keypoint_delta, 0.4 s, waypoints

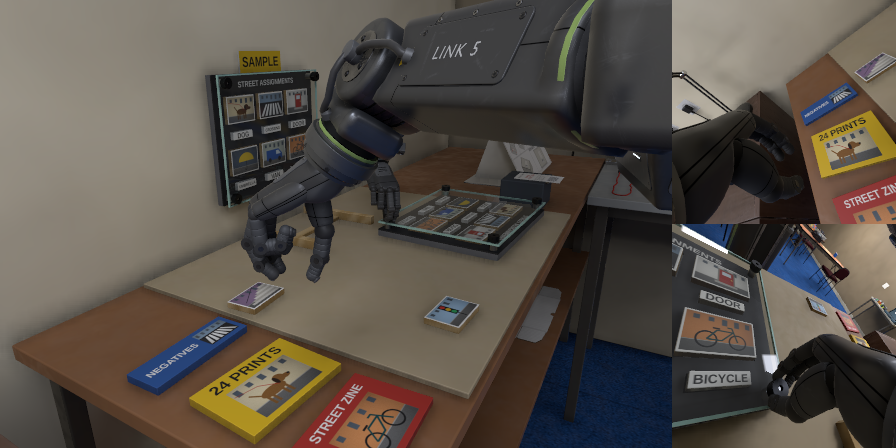R 109 337 1040, 0 100 0, 25 0 -97, 13, tips 12 27 104, 20 53 105, 5 53 104, -8 34 53, -18 33 48. L -45 193 435, 0 100 0, 95 0 -30, 25, tips 12 -20 104, 20 -58 106, 5 -59 105, -8 -34 55, -18 -33 50. Base. Camera 394, -1 32 95, 100 2 0

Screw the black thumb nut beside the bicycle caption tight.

R500500499513499489490499513t503515495i498491497m500494497r500500497l500501497 L500500500496500501504500498t500500500m500500501l500500500 B500500500
